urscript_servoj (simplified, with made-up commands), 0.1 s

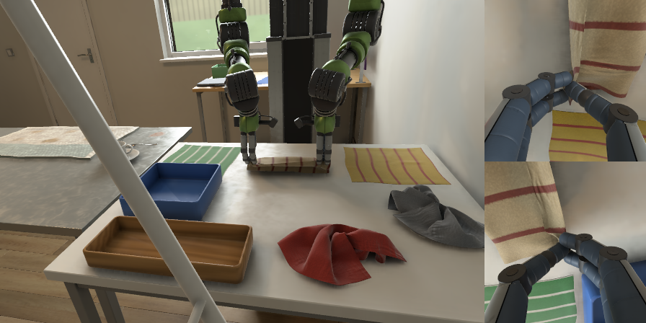R joints -15 0 80 9 -110 17, 394 -126 64, 13 0 -99, 99 -3 13, 0, tips 0 -5 145, 12 2 146, -12 4 146. L joints -21 1 77 11 -110 20, 382 89 59, 11 0 -99, -99 3 -11, 0, tips 0 8 144, 12 -2 145, -12 -2 145. Torso joints 810. Base. Camera 1228 40 451, -88 -21 -42, -19 98 -7
right: servoj([-0.2550, -0.0054, 1.3877, 0.1641, -1.9220, 0.2946])
right: rq_move(255)
right: set_thumb([0.000, -0.005, 0.145])
right: set_index([0.012, 0.002, 0.146])
right: set_middle([-0.012, 0.004, 0.146])
left: servoj([-0.3686, 0.0156, 1.3437, 0.1970, -1.9116, 0.3558])
left: rq_move(255)
left: set_thumb([0.000, 0.008, 0.144])
left: set_index([0.012, -0.002, 0.145])
left: set_middle([-0.012, -0.002, 0.145])
set_torso([0.810])
set_base([0.000, 0.000, 0.0000])

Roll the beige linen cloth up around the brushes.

right: servoj([-0.2381, 0.0682, 1.2498, 0.1761, -1.9325, 0.2731])
right: set_thumb([0.000, 0.019, 0.130])
right: set_index([0.012, -0.017, 0.136])
right: set_middle([-0.012, -0.015, 0.136])
left: servoj([-0.3506, 0.0806, 1.2237, 0.2075, -1.9219, 0.3329])
left: set_thumb([0.000, -0.014, 0.131])
left: set_index([0.012, 0.016, 0.136])
left: set_middle([-0.012, 0.014, 0.136])
